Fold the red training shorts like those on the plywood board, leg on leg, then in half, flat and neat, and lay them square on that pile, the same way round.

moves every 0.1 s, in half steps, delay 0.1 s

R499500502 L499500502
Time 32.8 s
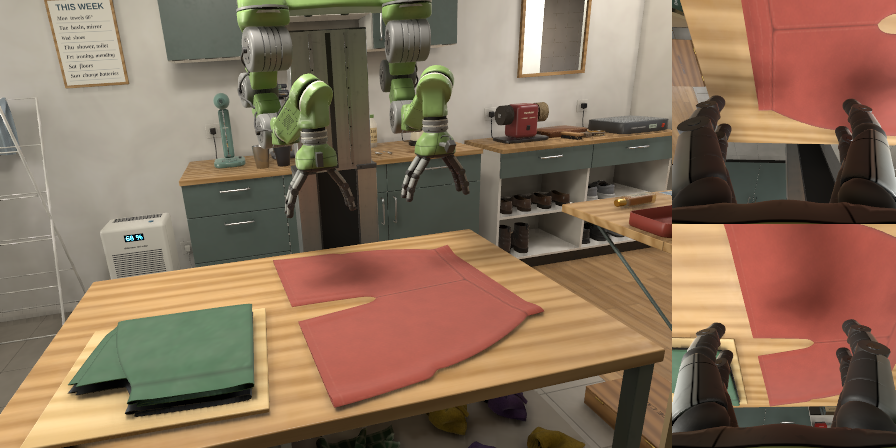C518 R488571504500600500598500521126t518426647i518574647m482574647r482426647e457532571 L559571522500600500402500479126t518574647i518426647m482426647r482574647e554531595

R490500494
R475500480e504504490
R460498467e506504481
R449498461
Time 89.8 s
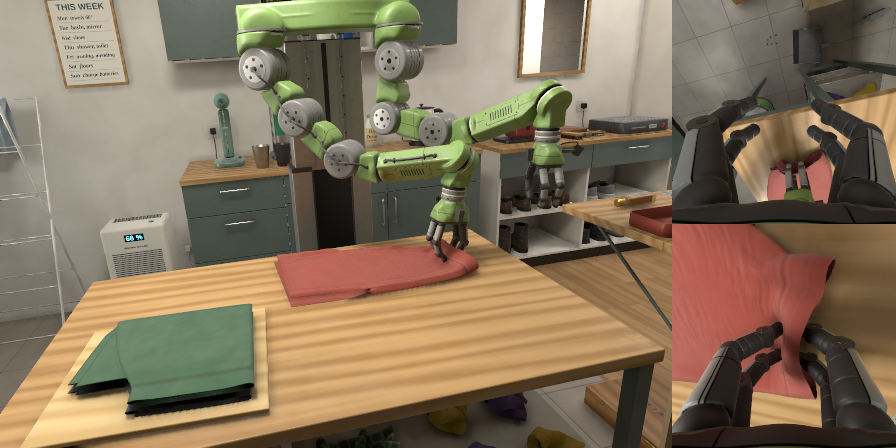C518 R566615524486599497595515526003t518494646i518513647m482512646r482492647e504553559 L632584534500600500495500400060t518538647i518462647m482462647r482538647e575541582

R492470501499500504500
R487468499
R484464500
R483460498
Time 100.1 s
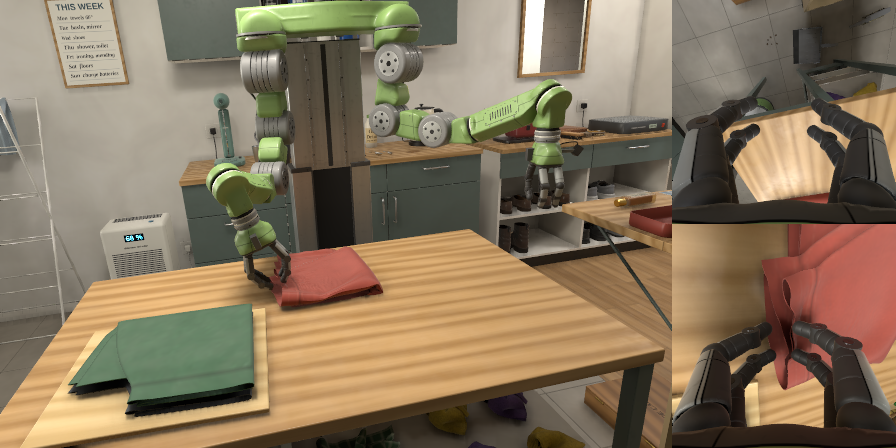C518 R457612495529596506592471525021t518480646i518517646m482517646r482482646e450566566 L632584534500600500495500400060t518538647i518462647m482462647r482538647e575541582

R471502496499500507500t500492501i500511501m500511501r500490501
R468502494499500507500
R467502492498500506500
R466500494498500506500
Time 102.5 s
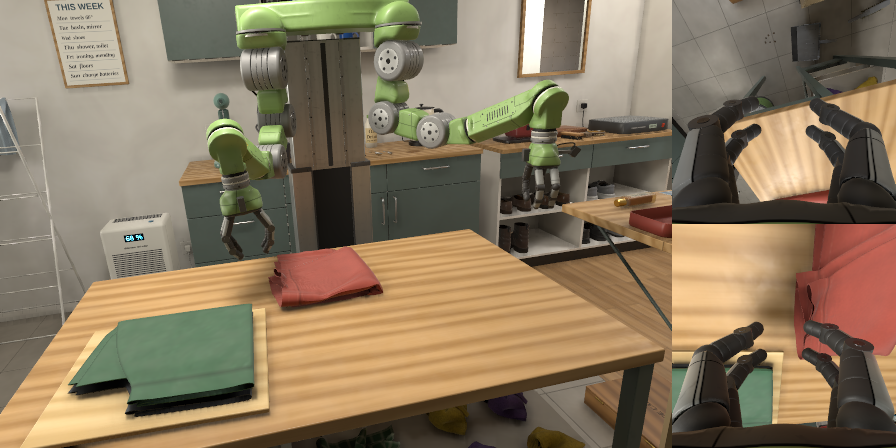C518 R448591495508600501596491526046t518469647i518531647m482531647r482469647e450553566 L627584531499600499491499400054t518535647i518465647m482465647r482535647e573541582

R547502523499500507500 L424502468497522503500t500492499i500511498m500511498r500489498
R547504523499500507500 L424504468499522504500t500503501i500495501m500495501r500505501
R545506524499500507500 L424506468499522504500
R544504526498500506500 L427506468498522506500
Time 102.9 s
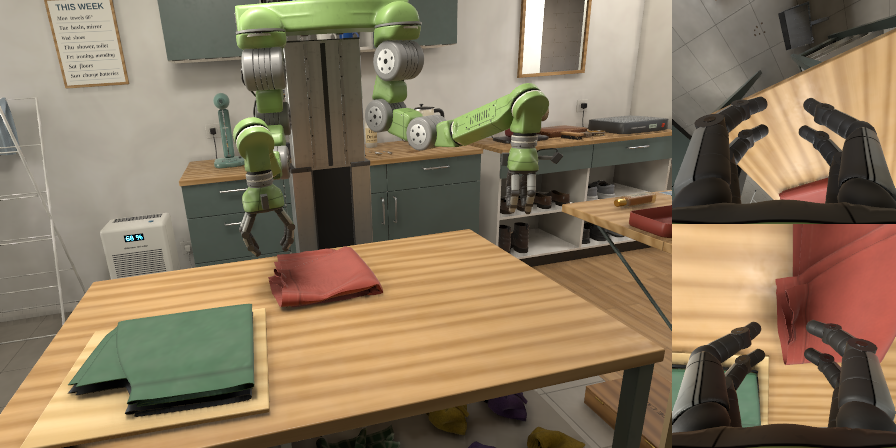C518 R458592499502600500597498526050t518467647i518533647m482533647r482468647e453555571 L611585524497600499475498403042t518530646i518472646m482472646r482528646e567542582

R543504527498500506500 L429504469496522505500
R543504527499500507500 L427506471496520505500
R542504529499500507500 L427506473498520506500
R542506529499500507500 L427506473498522506500
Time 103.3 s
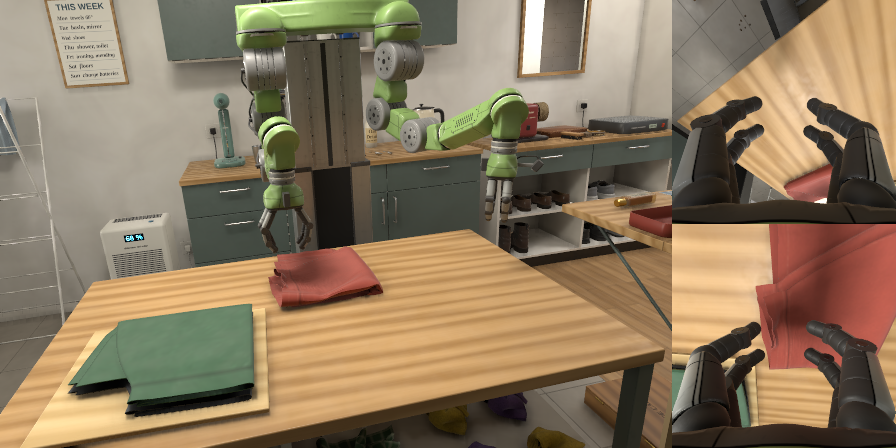C518 R468593506496600499596504526050t518467647i518533647m482533647r482468647e454557577 L594587516493600497458495409049t518533647i518468646m482468646r482533646e561544582

R542506529499500507500 L429506475497522503500
R540506530499502507500 L430508476497522503500
R539506532498502506500 L429508478498522506500
R540506533499500504500 L431508479498520506500
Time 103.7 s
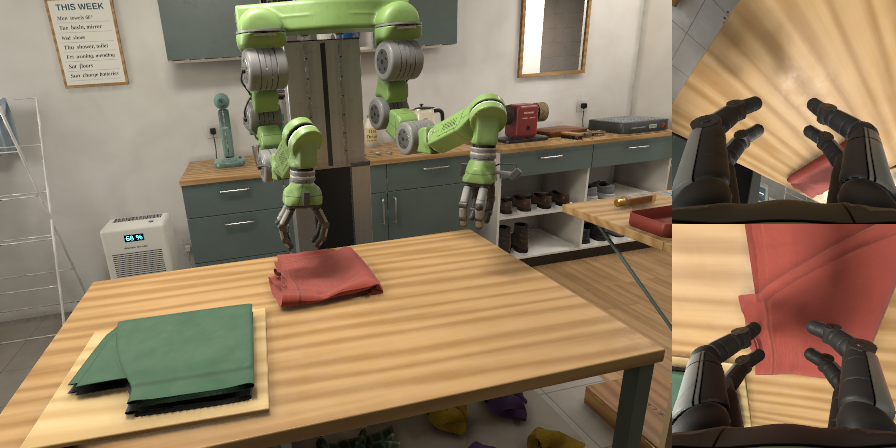C518 R476594511490600498596510525050t518467647i518533647m482533647r482468647e454558579 L580588511491600498445493417049t518533647i518468646m482468646r482533646e558545582

R541508536499500504500 L431508482496520505500
R539508540499500504500 L429508483496522505500
R538508541499500504500 L432508483496520505500
R538508544500500506500 L434510484495520503500
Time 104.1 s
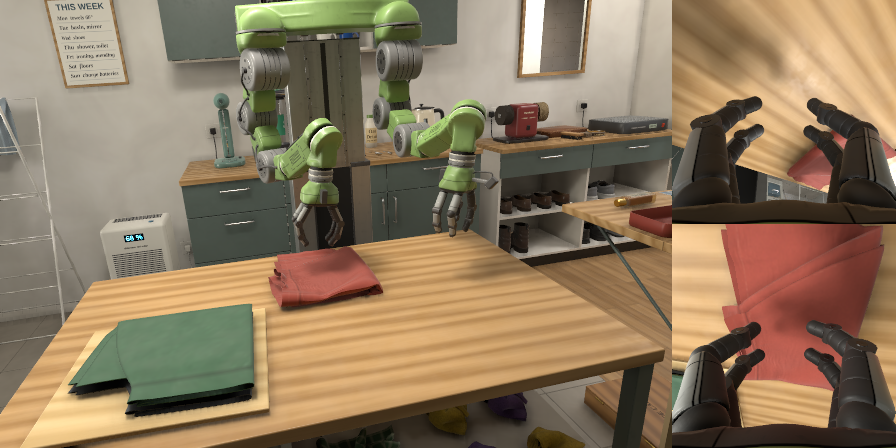C518 R484596519486599496596514525050t518467647i518533647m482533647r482468647e453559582 L565590506488599497433490427049t518533647i518468646m482468646r482533646e555547581

R537510546 L434512484495520503500
R534510543500500503500 L434510484495520503500
R531508541499500504500 L434510484493520505500
R529508536499500504500 L435514486495520506500
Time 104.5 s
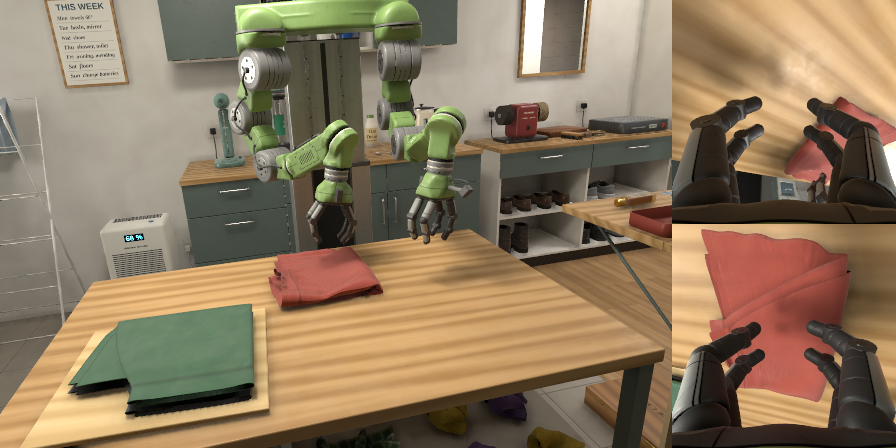C518 R492598528483598496595518525050t518467647i518533647m482533647r482468647e452559583 L551593503485599496423486438049t518533647i518468646m482468646r482533646e552549580

R525510532500500506500 L435514486496520505500
R523508528 L435514486495520503500
R519506524 L435514486493520505500
R517506523500500500500 L437516487495520503500
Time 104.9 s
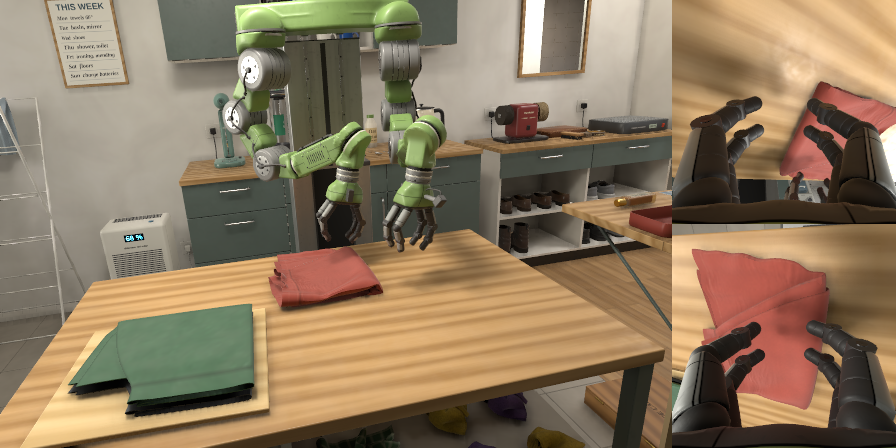C518 R498600534479598495595521525050t518467647i518533647m482533647r482468647e452558583 L537596499482598495415482451049t518533647i518468646m482468646r482533646e549551577

R516508522499502502500 L438516488495522503500
R514508518500500503500 L438516488493522505500
R512506516500500503500 L440516487495520506500
R512506513 L441516488496520505500
